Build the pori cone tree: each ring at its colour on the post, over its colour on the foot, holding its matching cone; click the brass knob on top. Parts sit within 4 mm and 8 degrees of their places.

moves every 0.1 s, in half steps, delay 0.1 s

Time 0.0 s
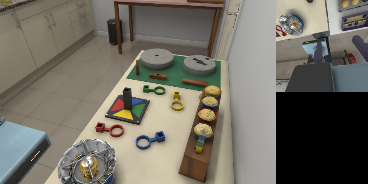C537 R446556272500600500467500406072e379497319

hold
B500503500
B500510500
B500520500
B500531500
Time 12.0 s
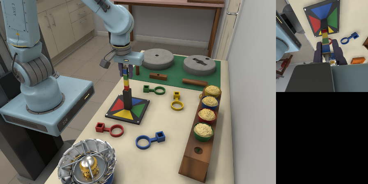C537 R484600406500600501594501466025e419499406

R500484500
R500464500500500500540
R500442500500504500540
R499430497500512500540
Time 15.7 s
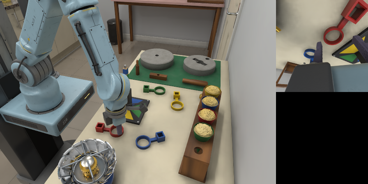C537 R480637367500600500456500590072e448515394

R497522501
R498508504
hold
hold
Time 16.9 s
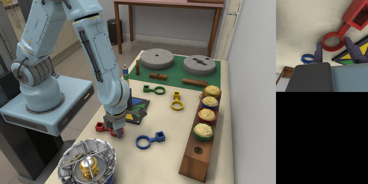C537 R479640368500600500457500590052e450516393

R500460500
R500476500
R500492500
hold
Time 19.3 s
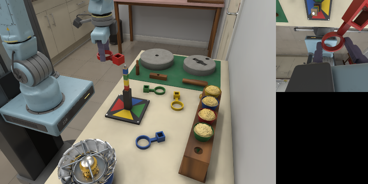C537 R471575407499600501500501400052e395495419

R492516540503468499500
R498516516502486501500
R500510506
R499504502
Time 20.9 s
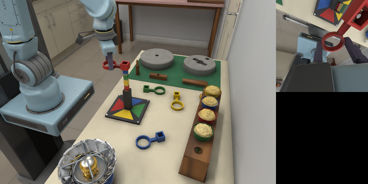C537 R469592417499600500529501404052e401495418

R500560500
R500570500
R500570500
R500564500
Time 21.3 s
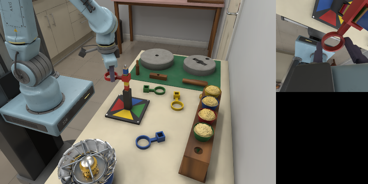C537 R469606417499600501529501404052e410496415

R500548500
R500530500
R500516500
R500508500500500500510
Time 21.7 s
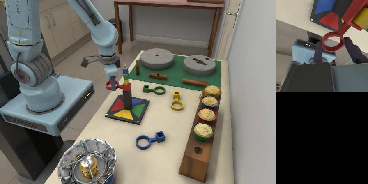C537 R469615417499600501529501404052e419498413

R500502500500500500505
hold
hold
R500500500500500500506
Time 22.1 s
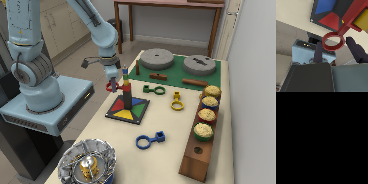C537 R469615417499600501529501404057e420499413

R499500502
R498500504
R498500504
hold
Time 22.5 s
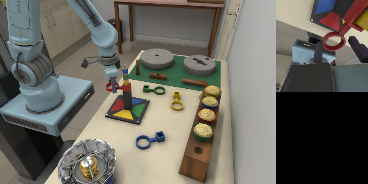C537 R469616417499600500529501404063e420499413

hold
R500484500
R500462500500500500509
R500428500
R500402500
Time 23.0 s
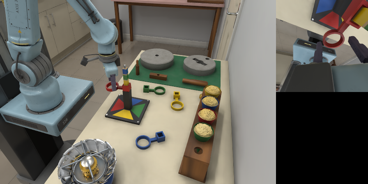C537 R469613417499600500529501404063e416498414

R500386500500498500500
R509386499500492500500
R541422491500470500500
R574472483500446500500
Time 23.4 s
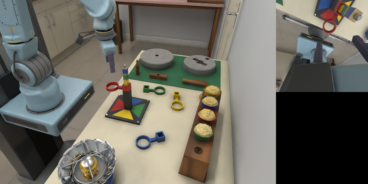C537 R469591417500600500530500405072e399495418

R592528478500436500500
R594568478500434500500
R591584480500436500500e620536451
R591588480500436500500
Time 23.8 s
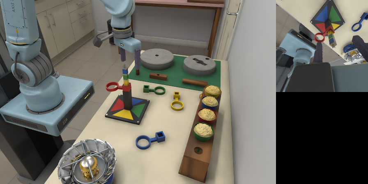C537 R487591413500600500569500428072e417498413

R589588479498436499500
R590590481499436497500
R590590481501436498500
R589586479501436498500
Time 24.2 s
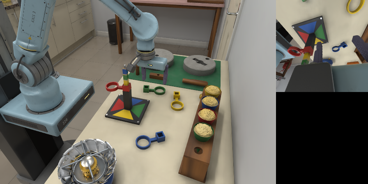C537 R505607410499600500593501463072e442509402

R588584481498438499500
R579578483498444499500
R557558489501458498500
R534536492501476498500
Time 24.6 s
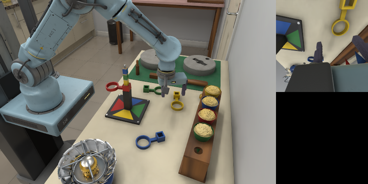C537 R526628406499600500599501514072e462526394

R517518496501488498500
R509508499500494500500
hold
hold
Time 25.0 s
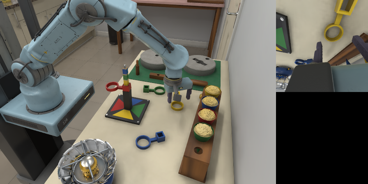C537 R530632405500600500597500526072e466531392

hold
R503518503
R505536509
R506544507500498500500
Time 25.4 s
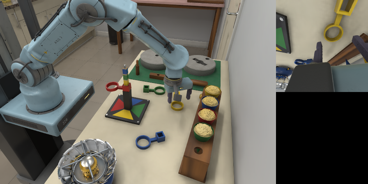C537 R531634405500600500597500526072e467532392

R505536504498498499487
R503522503
R506506502
hold
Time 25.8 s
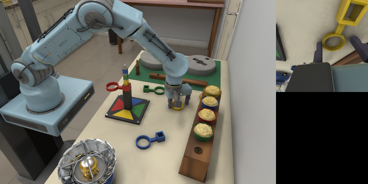C537 R532641406500600499596500527062e471537393

hold
R499500502500500500490
hold
R500500500
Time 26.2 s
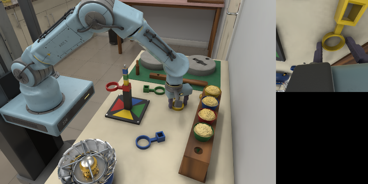C537 R532641406500600499596500527053e471537393

hold
R500498500501500498494
R500486500
R500470500
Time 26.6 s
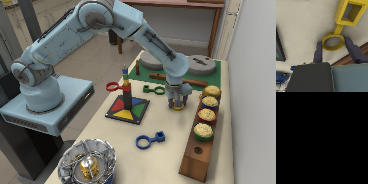C537 R532641406500600500596500527053e471537393

R500460500
R500460500
R500474500
hold
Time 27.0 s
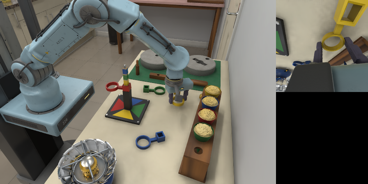C537 R532634406501600500596499527053e467533393

R500502500501500503500
hold
R500500500500500500500
R498498499
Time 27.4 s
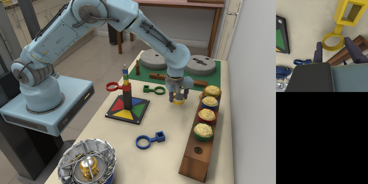C537 R532633406500600500596500527053e467532393

R488488497500502500500
R474476494500504500500
R451454488500506500500
R432434482500508500500
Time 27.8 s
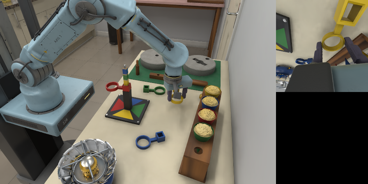C537 R529630405500600500597500525053e465529393

R420420479500510500500
R416418478500510500500
R412416476500510500500
R412414478500510500500
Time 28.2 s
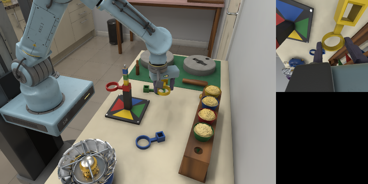C537 R513614401501600500598499519053e447514393

R412414478500510500500
R413416479499510502500
R413416479501510503500
R415418480502510501500
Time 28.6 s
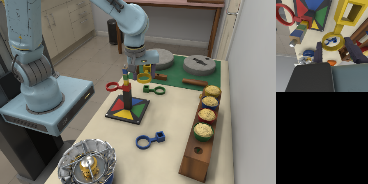C537 R496598396502600499599499512053e423501400

R420424479500508500500
R431438484500508500500
R453466489
R474492494
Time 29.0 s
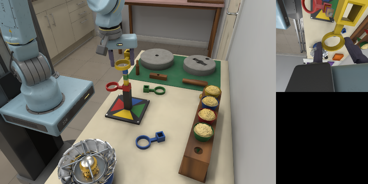C537 R477579391502600499600498505053e404495413

R489504495501502503500
R494504498
hold
R500500500
